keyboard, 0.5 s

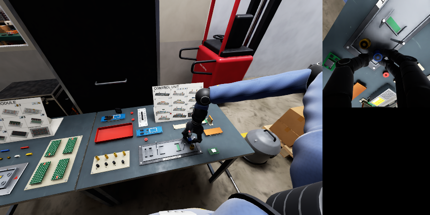R 203 732 451, -3 100 -3, -78 -1 63, 12, tips 0 -17 175, 15 19 177, -15 15 177. Base. Head -12 43. Camera 782, 0 68 73, 100 0 0

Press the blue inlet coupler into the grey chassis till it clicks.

> f10 s1 x11 index 0 2 1
